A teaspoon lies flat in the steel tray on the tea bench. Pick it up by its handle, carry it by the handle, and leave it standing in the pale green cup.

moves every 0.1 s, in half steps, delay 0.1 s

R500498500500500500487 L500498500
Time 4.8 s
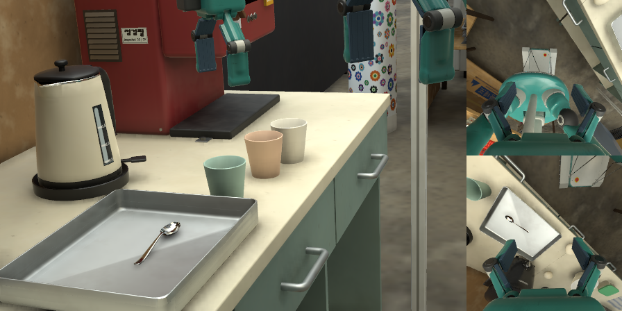C518 R494549492500600500541500409096e566491493 L533532405500600500460500591096e596490375

R496508500503496496500
R489526496506488488473
R481546498509480482500
R477558502515474475466 L500498500
R472562511518468473500
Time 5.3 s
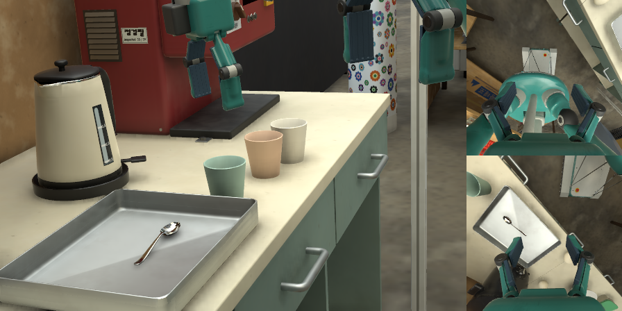C518 R491557491510599506550500414071e559493492 L532532405500600500460500591096e596490375

R467564518522466472478
R461564525524466473500
R455562531525464474478
R448562534527464478500
R440566536530466479500
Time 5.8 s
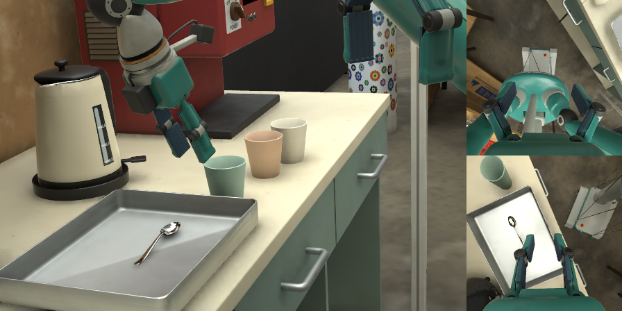C518 R481573497528591530573499432037e535506487 L532532405500600500460500591096e596490375

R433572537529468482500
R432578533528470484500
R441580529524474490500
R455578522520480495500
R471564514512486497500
